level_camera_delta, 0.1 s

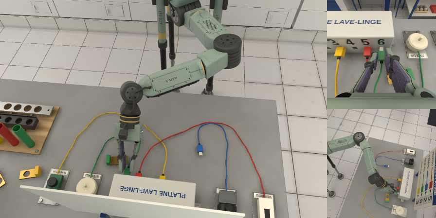R -164 866 393, -11 71 -69, -99 0 15, 19. Camera 928, -4 81 58, 100 5 0

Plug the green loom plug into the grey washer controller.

R500500497500500500481
